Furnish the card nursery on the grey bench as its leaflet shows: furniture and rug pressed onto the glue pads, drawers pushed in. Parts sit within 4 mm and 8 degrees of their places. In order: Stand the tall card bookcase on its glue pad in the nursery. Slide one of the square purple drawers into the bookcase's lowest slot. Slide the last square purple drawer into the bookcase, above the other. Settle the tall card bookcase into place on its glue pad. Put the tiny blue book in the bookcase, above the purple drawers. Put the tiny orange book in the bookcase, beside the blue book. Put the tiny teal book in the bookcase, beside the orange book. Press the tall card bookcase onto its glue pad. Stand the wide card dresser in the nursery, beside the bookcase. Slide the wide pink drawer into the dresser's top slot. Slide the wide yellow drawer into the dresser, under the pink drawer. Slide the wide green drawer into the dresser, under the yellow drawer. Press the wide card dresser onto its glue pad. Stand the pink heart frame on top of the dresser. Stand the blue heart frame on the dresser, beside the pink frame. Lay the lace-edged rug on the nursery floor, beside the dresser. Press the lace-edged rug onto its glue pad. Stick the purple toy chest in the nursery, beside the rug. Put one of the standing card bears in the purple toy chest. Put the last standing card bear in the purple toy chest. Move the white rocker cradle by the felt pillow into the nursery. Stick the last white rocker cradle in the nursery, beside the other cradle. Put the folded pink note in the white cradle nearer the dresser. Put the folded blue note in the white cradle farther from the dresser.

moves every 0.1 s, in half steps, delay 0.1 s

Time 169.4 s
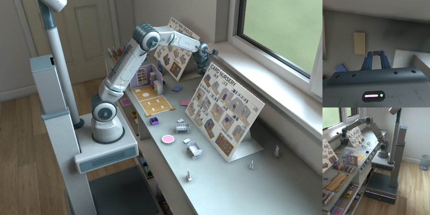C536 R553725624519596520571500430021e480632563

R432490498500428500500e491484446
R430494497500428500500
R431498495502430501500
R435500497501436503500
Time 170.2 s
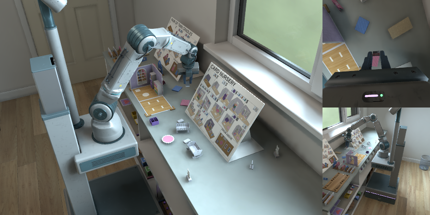C536 R527725622497596527599499514021e477628546

R432506489499430502500
R430508488501428503500
R429510485502428501500
R430512483500428500500
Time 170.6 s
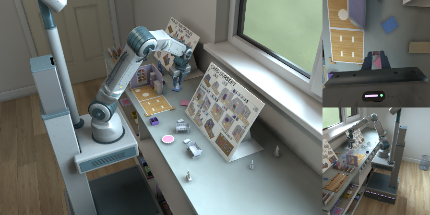C536 R511726619483596522578499563021e478628541

R433514482500428500500e515512483
R436518482500428500500e520516483
R437522478501430503500e520516487
R438526476499430502500e521516495
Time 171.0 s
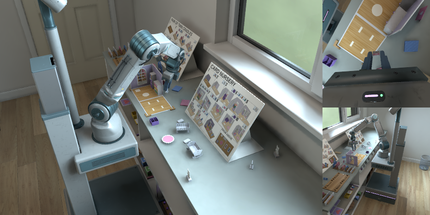C536 R497730615474596510534499594021e481631538

R441530475500428500500e523516498
R444532474500428500500e521516502
R447532476502432501500
R457528479500444500500
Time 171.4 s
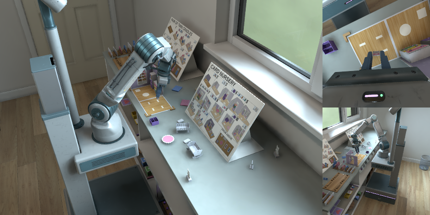C536 R484738609473596495476499597021e486635538

R468520484500458500500
R482510491499478502500
hold
R500500500500500500500
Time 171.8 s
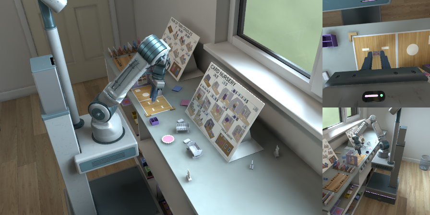C536 R480740607474596490463499593021e488636539

R500500500
R500502500
R501512498
R502522496499500497500
R502522496
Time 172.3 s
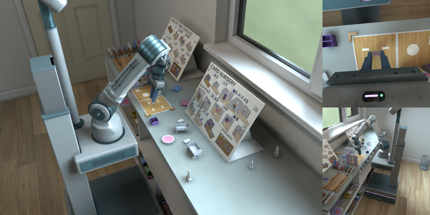C536 R480742607474596490463499593021e489637540

R501514498
R500508500
R500502500
hold
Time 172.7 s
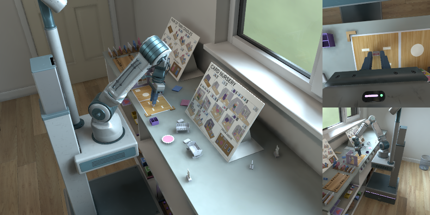C536 R481745607475596490463500593021e490638541

hold
R500500500500500500513
hold
hold
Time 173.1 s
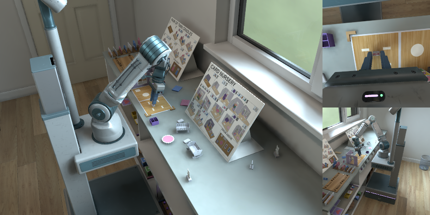C536 R481745607475596490463500593034e490638541

hold
R500498500
R504486502
R507472504
R510464503
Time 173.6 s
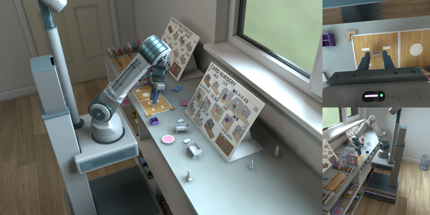C536 R481742607475596490463500593034e488636540

R510464503
R505478503
hold
hold
